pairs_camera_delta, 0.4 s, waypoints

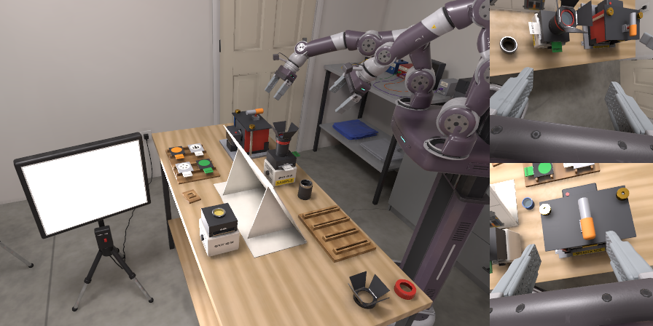R 125 -315 1513, -58 78 23, -37 -51 78, 85. L 331 -228 1205, -51 50 70, -6 -83 55, 94. Base. Camera 810, 4 -85 -53

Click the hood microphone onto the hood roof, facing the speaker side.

R: position x=+17 y=-10 z=-13 rotation rx=+0.1 ry=+0.3 rz=-0.6 grip=+9 | L: position x=+0 y=-1 z=-1 rotation rx=-0.6 ry=+0.5 rz=-0.4 | base forward=+0 left=+0 turn_left=+0.0
